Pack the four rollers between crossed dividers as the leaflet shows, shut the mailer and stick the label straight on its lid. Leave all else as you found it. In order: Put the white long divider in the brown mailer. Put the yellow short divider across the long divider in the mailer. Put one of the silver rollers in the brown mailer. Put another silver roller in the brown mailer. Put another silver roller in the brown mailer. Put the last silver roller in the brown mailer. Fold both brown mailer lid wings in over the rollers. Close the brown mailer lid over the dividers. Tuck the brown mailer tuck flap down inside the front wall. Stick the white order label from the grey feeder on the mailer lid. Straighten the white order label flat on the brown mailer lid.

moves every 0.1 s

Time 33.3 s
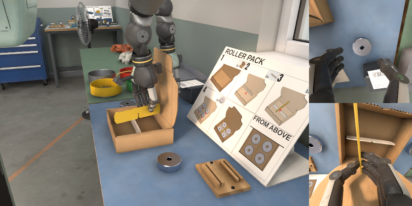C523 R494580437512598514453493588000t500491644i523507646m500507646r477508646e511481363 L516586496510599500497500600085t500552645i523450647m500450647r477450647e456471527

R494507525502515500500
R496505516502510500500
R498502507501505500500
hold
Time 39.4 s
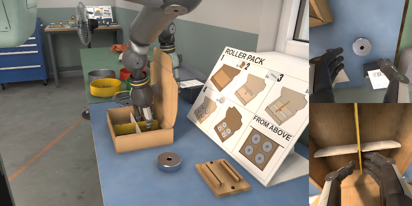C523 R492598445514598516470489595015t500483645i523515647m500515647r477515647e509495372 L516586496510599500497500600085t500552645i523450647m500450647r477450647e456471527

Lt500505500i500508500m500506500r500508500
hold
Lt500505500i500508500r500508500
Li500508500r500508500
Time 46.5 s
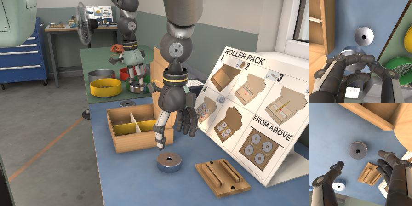C523 R512584395500600500568500573085t500448645i523550647m500550647r477550647e505484328 L478581493509599504453500588061t500521643i523517618m500442647r477517618e436475546

L491494448500485501500e540500470
Re501498503 L500496448500486500500e541504465
L505499448499487500500e541505460
R499498500500500500500 L510499450499488500500
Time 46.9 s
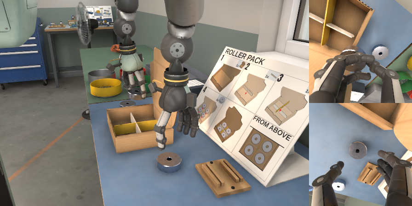C523 R512584395500600500568500573085t500448645i523550647m500550647r477550647e505483328 L479581471507599507435500576061t500521643i523517618m500442647r477517618e454476531

R498500500 L512501450499490500500
L515501451499490500500e532496450
L516502452499489500500e528494449
L516501454500489499500e522502452
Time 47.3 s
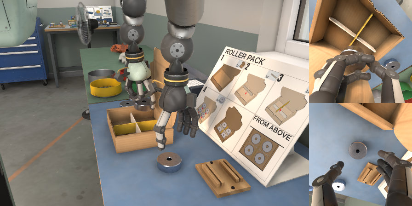C523 R512584395500600500568500573085t500448645i523550647m500550647r477550647e505483328 L486583449506600508424499565061t500521643i523517618m500442647r477517618e468476509

L513501459499490499500
L512500465499491499500
L508500476500494499500
L505498484499496499500
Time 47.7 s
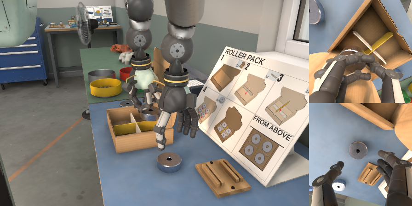C523 R512584395500600500568500573085t500448645i523550647m500550647r477550647e505483328 L491584435505599509417499555061t500521643i523517618m500442647r477517618e474480493

L502498493
hold
L498498501500500499500
L498497501
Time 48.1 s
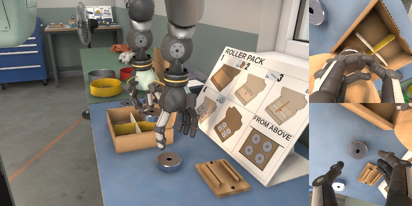C523 R512584395500600500568500574085t500448645i523550647m500550647r477550647e505483328 L492584434505599509416500554061t500521643i523517618m500442647r477517618e474481492

hold
hold
hold
L503506502500499499500
L506515503500498499500
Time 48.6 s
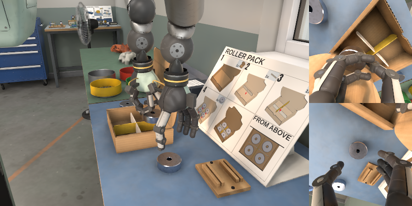C523 R512584395500600500568500573085t500448645i523550647m500550647r477550647e505483328 L493587435506599509415500553061t500521643i523517618m500442647r477517618e474481492

L504520503
L501519501
L499518501e500511496
L499516501e500510496
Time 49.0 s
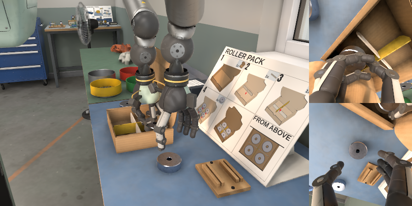C523 R512584395500600500568500573085t500448645i523550647m500550647r477550647e505483328 L494596435506599509415500553061t500521643i523517618m500442647r477517618e474487490

L499512501e500509496
L498510500e500507496
L498508500
L498507501
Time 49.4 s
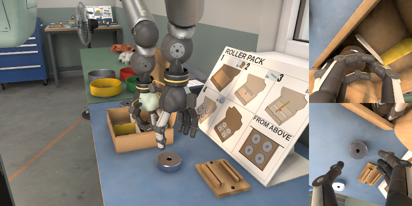C523 R512584395500600500568500573085t500448645i523550647m500550647r477550647e505483328 L494602435506599509415500553061t500521643i523518617m500442647r477517618e474491489

hold
Lt500508503i500500502
Lt500513504i500499503
Lt500516505i500499505
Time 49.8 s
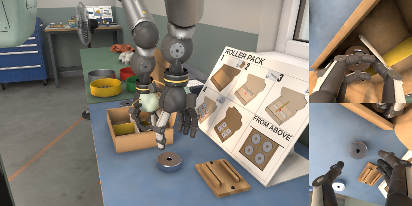C523 R512584395500600500568500573085t500448645i523550647m500550647r477550647e505483328 L494602435506599509415501553063t500536647i523518618m500456648r477517618e474491489

Lt500504502i500499502
Lt500489499i500500499
Lt500473494
hold
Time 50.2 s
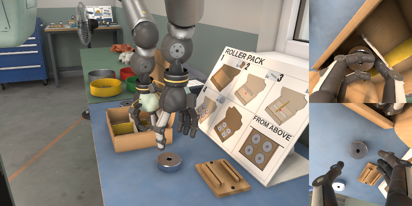C523 R512584395500600500568500573085t500448645i523550647m500550647r477550647e505483328 L494602435506599509415500553062t500539647i523518618m500460648r477517618e474491489

Lt500489496i500500499
Lt500490494
Lt500491494
L499499500t500487494
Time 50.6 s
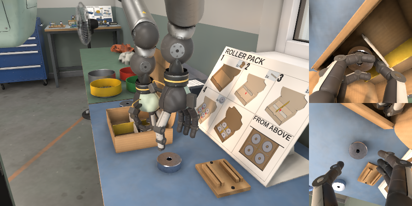C523 R512584395500600500568500573085t500448645i523550647m500550647r477550647e505483328 L494602435506599509415501553062t500539644i523518617m500460648r477517618e474491489

Lt500482494
Lt500479495
hold
hold
hold
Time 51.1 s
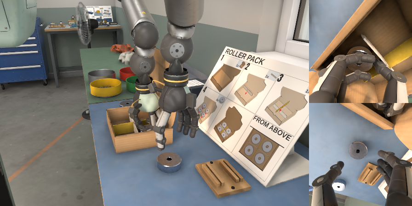C523 R512584395500600500568500574085t500448645i523550647m500550647r477550647e505483328 L494602435506599509415501553062t500537643i523518617m500458648r477517618e474491489

hold
Lt500491498m500512499
Lt500509501m500501500
Lt500514500
